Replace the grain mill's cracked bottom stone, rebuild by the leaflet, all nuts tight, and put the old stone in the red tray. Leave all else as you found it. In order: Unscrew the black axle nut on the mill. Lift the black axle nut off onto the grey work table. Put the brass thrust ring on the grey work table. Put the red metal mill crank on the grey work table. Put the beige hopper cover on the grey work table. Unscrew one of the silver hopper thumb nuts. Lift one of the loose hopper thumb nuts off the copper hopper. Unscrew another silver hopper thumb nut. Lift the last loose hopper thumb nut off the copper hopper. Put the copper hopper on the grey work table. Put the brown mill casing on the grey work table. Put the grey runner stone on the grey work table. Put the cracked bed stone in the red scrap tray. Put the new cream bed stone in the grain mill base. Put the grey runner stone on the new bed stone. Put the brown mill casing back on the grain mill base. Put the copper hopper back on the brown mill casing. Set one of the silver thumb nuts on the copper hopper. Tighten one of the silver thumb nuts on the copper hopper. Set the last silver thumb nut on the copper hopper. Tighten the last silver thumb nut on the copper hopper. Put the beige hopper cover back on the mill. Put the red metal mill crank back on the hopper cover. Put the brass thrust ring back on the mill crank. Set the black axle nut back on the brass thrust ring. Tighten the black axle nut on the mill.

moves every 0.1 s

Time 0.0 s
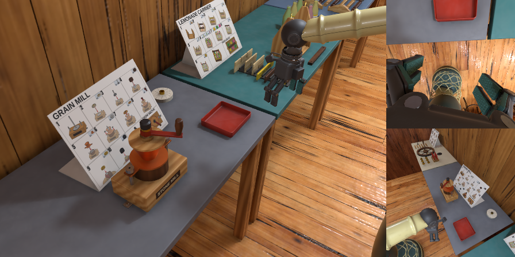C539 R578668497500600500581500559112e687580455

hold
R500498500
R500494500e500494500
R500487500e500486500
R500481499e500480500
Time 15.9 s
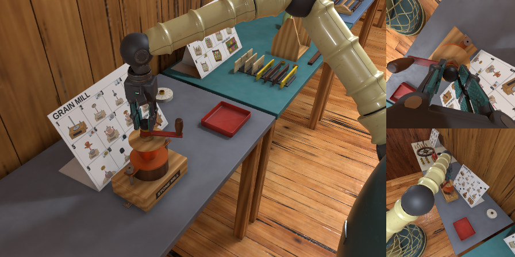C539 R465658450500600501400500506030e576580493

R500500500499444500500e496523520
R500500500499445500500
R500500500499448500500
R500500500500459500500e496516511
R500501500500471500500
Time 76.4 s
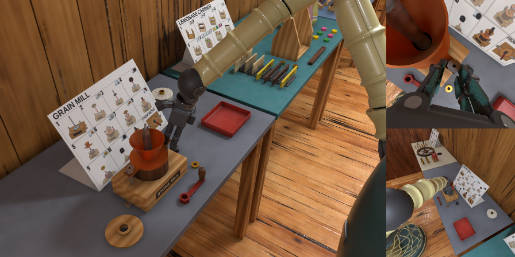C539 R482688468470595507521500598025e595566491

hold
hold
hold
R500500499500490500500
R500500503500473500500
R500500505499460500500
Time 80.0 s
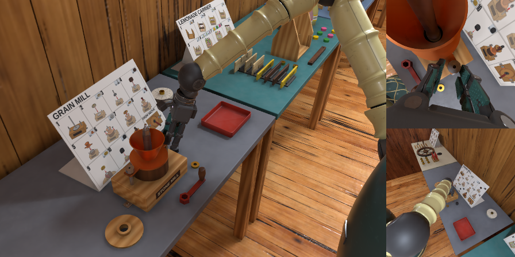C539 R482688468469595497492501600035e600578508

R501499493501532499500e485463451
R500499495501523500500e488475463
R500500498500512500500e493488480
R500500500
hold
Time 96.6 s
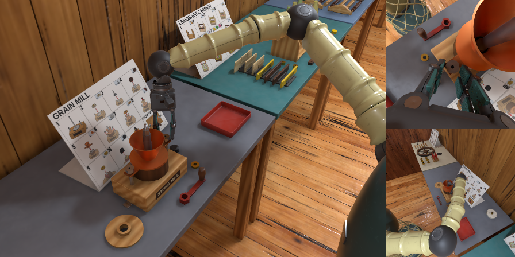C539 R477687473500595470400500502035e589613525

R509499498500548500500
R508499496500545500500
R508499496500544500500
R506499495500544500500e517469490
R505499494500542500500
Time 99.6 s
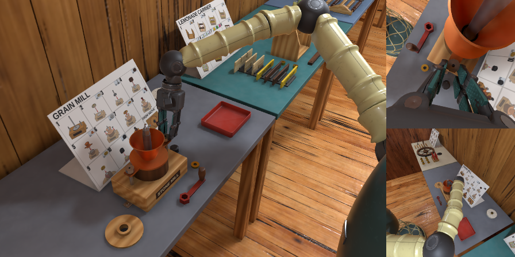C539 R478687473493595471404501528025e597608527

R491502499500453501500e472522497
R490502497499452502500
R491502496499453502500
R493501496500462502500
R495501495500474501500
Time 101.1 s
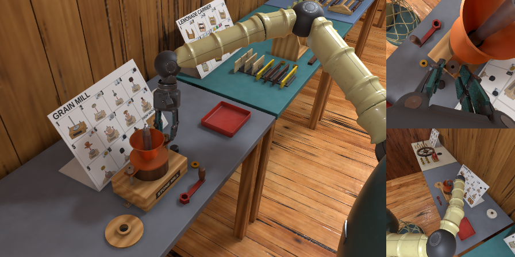C539 R478687473494595470402500519035e593611527

hold
hold
hold
R499500499500500500465
hold
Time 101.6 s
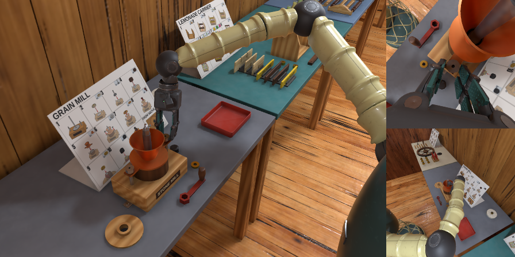C539 R478687473494595470402500520026e594610527

R500499499
hold
R499499499500497501500
R496498500500480501500
R492497499500462500500
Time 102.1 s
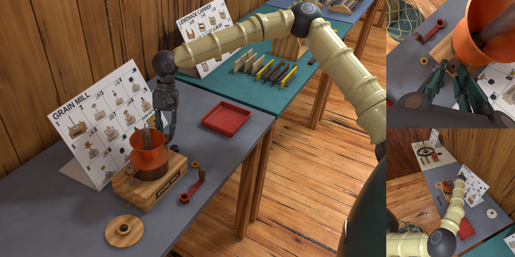C539 R477687473501595469400501499025e592611526

R490496498500453501500e468514489
R490495496499452501500e467514487
R492494497499461501500e474509488
R494494496499472501500e482504490
R496494498499485501500
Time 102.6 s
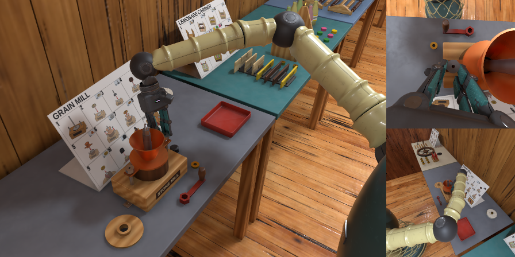C539 R473686472521595477424500435025e577617520

hold
hold
hold
R498491502500504501500
R495485506500508500500
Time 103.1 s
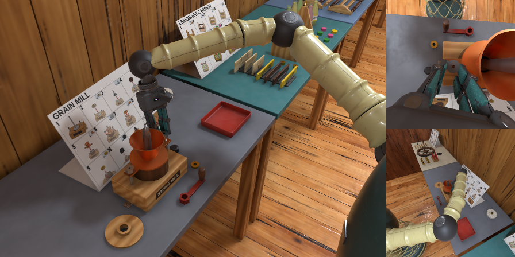C539 R472683473519595476423500436025e576616520

R490492515500514500500
R485508522500519500500
R485525523500523500500e501514507
R487536519500525500500
R493537510501522500500
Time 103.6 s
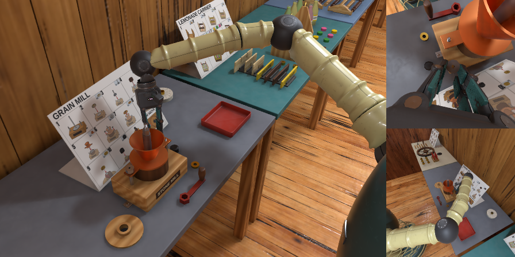C539 R465694483510595470404501471025e577620522

R497530503501516501500
R500521499501508501500
R500514500
R500507500
hold
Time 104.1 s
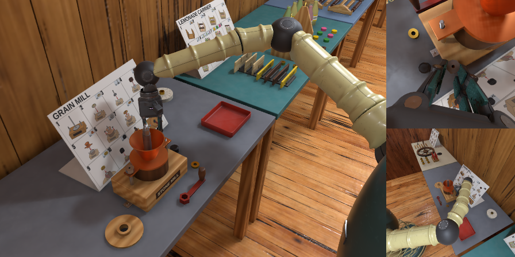C539 R465702483506595470402500481025e577623523

hold
R500502499500500500515
R500502499500500500511
hold
hold
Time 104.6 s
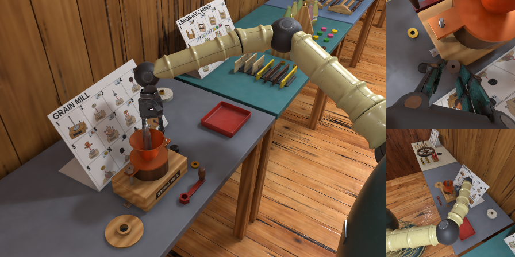C539 R465703483506595469402500481036e577623523

hold
hold
R499485505501504499500
R498469510502509498500e504485497
R498457512505516496500e504479494
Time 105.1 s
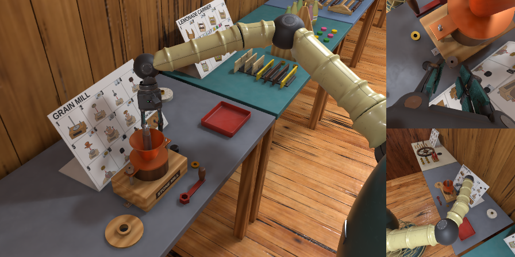C539 R464694486505596471400502490036e578620522

R498457511507523493500
R494461503507524493500
R489466492506523493500
R484469479507525492500
R480470468508527492500
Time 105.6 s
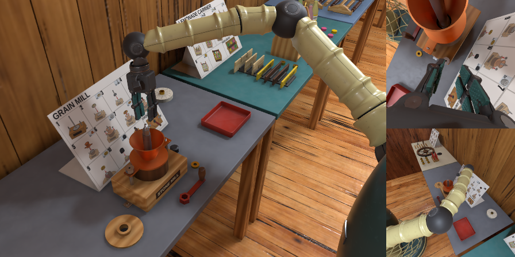C539 R460676485507598479406513532036e575605512

R479473461509529492500e472475460
R479475459509529492500
R479480458508529491500
R479483456508530491500
R480488454508529492500e470489451
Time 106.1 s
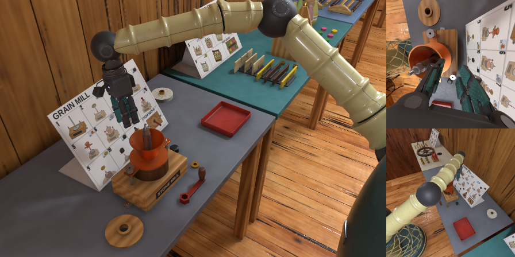C539 R447663460515598490446517582036e559593488

R482492453508529492500e471495452
R485502453508529492500e472500454
R488513455509529492500e474504458
R496525462508529492500e479505467
R503534472507528492500e485506477
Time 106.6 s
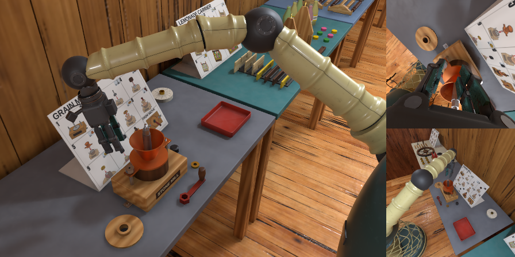C539 R442670437526596494499506600036e544593464

R507533484506523494500e490506487
R507527493505516496500e495505494
R505514497503509498500
R502504499
hold
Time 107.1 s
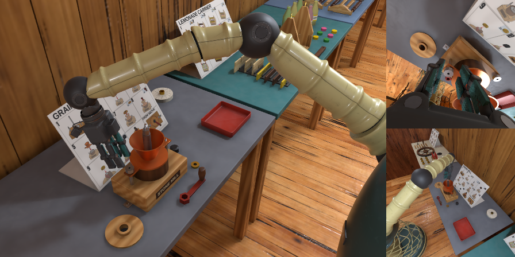C539 R444679434530595494520500598036e542595460

hold
hold
R500499500
hold
R500499501
hold
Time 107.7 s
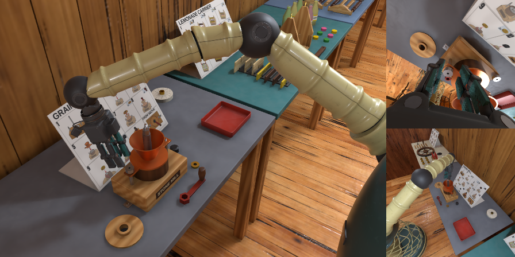C539 R444679434530595494520500598036e542595460

hold
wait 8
R504512498
R506523496
R506523497
R505516498
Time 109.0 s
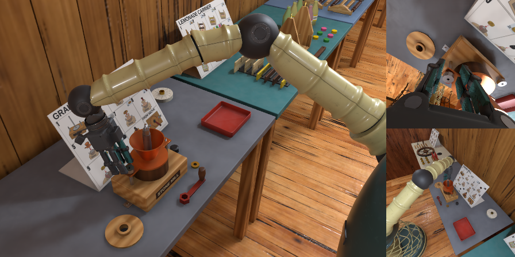C539 R446686433530595494520500598036e541596461

R504507499
hold
R500500500
hold
hold
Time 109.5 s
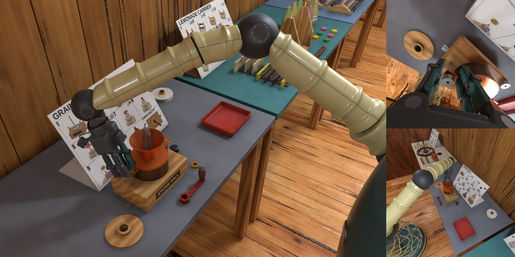C539 R447689433530595494520500598036e541596462

hold
R500499499500500500464
hold
hold
hold
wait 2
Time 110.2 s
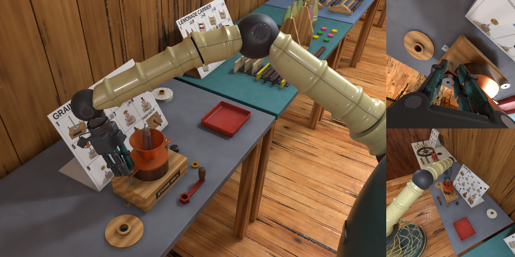C539 R447688433530595494520500598025e541596461

R500500497499487500500
R500500493499464500500e494504494
R502500490500448500500e496501493
R503499489499443500500e500496495
R506499490499442500500e505491499
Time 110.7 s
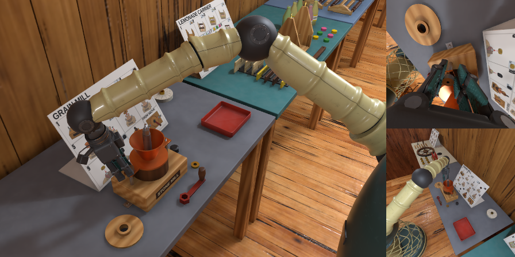C539 R448688429527595515454499589025e540596458

R507499492499443500500e510488506
R509499494499443499500e514488514
R510499495500443499500e517488521
R511499498500443499500e520490529
R511499500499443499500e523494535
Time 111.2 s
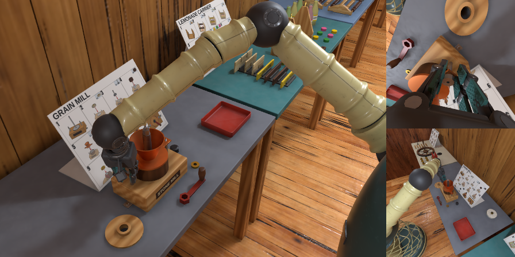C539 R452688427499595531400499500025e548589467

R509499501499451499500e521498534
R507499501500464499500e515502528
R504499500500479499500e509502518
R502499499
R501499499500498499500
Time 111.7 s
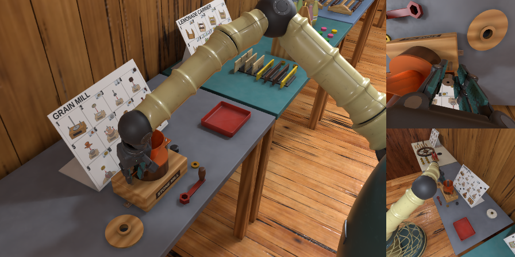C539 R455688428482595526416500445025e555589479

hold
hold
R496499497500525499515
R492499496499549499510e478500463
R489499496500557499500e476505462
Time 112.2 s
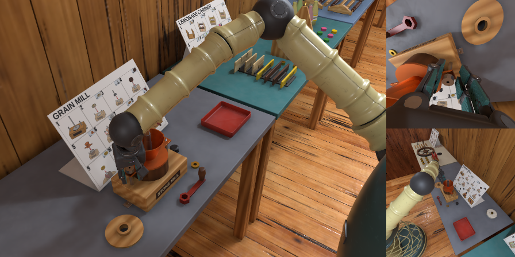C539 R453688426493595530403500477036e551589471

R490500502500558499500e477509467
R491501505501558499500e480512474
R491501504501558500500e482514480
R491500505501557500500e486513487
R493500507500557500500e490512495
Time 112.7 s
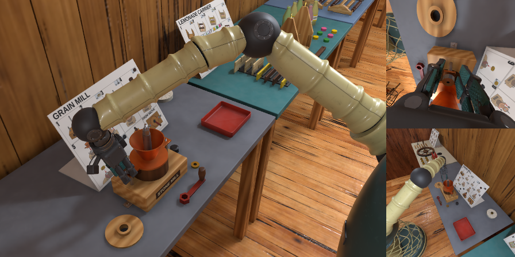C539 R448688428524595520435500576035e541595459

R496500510500557500500e496509504
R498500510500555500500e501505509
R500500508500543500500e503500509
R501499505500528500500e504497507
R501499502500514500500e502499505
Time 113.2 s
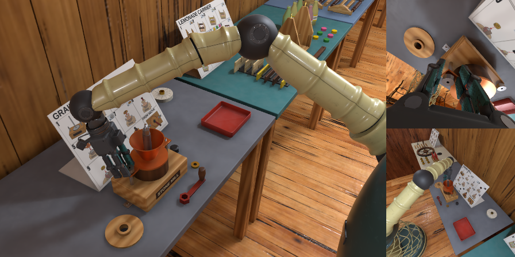C539 R447688433530595495516500599035e541597462

hold
hold
R500500500
R500500500500500500465
hold
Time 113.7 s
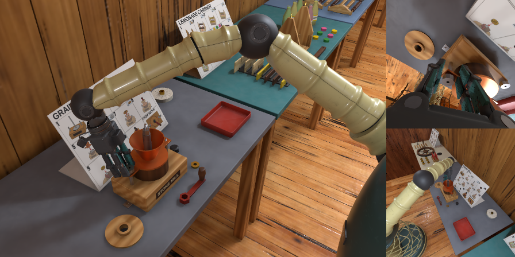C539 R447688433530595494520500598035e541597462

hold
hold
R500499499500496500500
R500499496500476500500
R501499491500454500500
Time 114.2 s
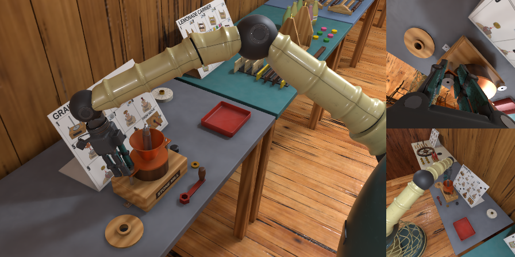C539 R447688432531595498505500600025e540597461

R502499490500444500500e498498492
R504499490499443500500e503494498
R506499492499443500500e508489504
R508499493499443500500e513487511
R509499495499443500500e517487519
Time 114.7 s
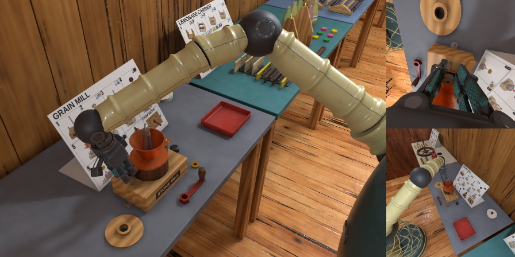C539 R449688427516595527414499551025e543593460

R510499497499443500500e519489525
R510499499499443500500e522491532
R510499501499446499500e522496537
R508499502499458499500e518500532
R505499502499473499500e513502523
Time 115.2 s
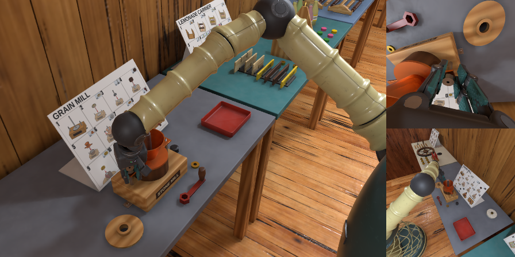C539 R455688427486595528411499455025e554589476

R502499500500487499500e506503512
R501499499500496499500
hold
R500499499
R499499499500504500514
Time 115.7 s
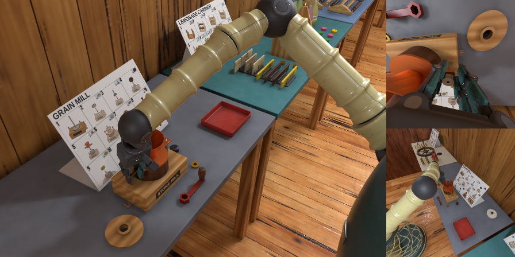C539 R455688428483595526417500445025e556590479

R496499498500524499510
R492499497500546499500e479499465
R489500496500557499500e476504462
R489501499501558500500e477509466
R490500503501557500500e480512473
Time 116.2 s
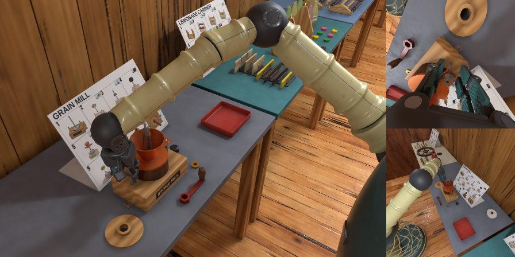C539 R451688427506595530402500521035e546591464

R491500505500557500500e483513481
R492500507500558500500e486513488
R494501508501558499500e490513495
R496500510500557499500e495509503
R498500510500554500500e501504509
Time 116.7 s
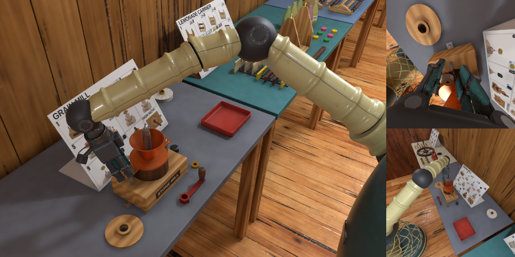C539 R447688430530595508474500596035e540597459

R500500508500543500500e504500510
R501500505500528500500e504499508
R500499502500514500500
hold
hold
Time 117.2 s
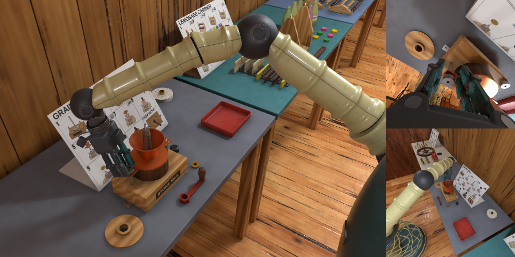C539 R447688433530595493520500598035e541597462

hold
R501500500500500500465
hold
R500500500
hold
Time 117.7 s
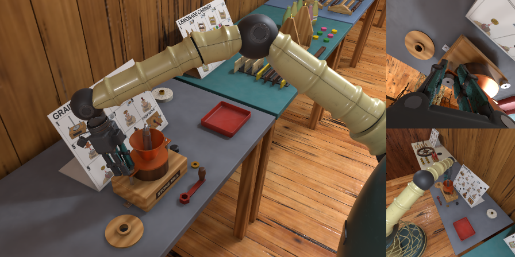C539 R447688433530595493520501598025e541597463

R500500498500487500500
R500500494500464500500
R501500490500447500500e496500489
R503500490500443501500e501495495
R505500492499443501500e506490501
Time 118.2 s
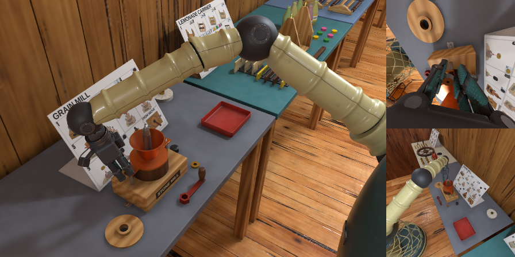C539 R448688429525595518444500583025e540596458

R507500493499443500500e510488507
R509500494499443500500e514487515
R510500496499443500500e518488522
R510500499499443499500e520491529
R510500501499443499500e522495536
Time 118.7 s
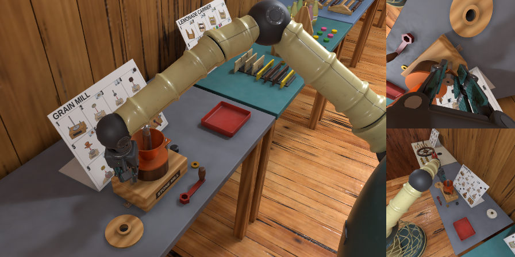C539 R453688427496595531401499488025e548589467

R509500502500451499500e521499535
R506500502500465499500e515502528
R503500501500480499500
R501500500
hold
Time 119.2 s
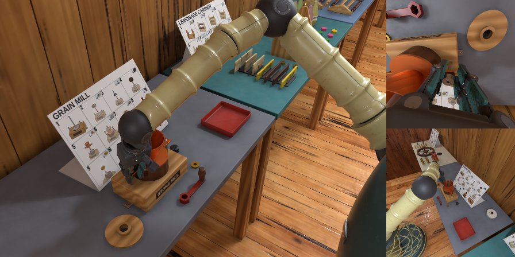C539 R455688428482595526417500445025e555589479

R500500499500500499500
hold
hold
R496500498500525499515
R491500497500549499510e479500464
R489500497500557499500e476506463
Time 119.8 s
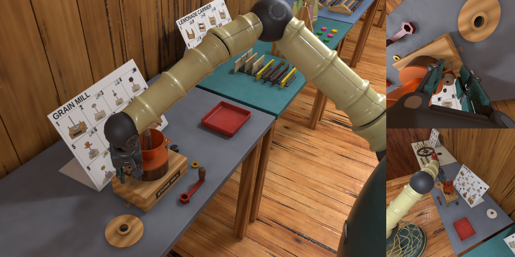C539 R453688426496595530401500488035e551589471

R490500501500558499500e478509468
R491500503500558500500e480511473
R491500504501558500500e483513480
R492500506501557499500e486514488
R493500508500557500500e490512495
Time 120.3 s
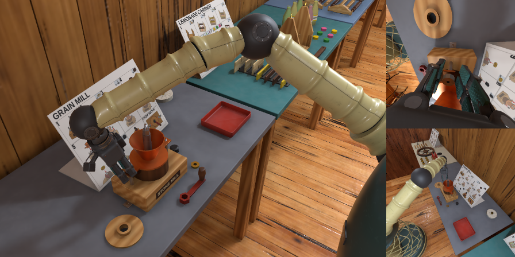C539 R448688429526595517444500583035e541595459

R496500510500557500500e496509503
R498500510500555500500e500505508
R499500508501543500500e502501509
R500499505500528500500
R501500502500514500500
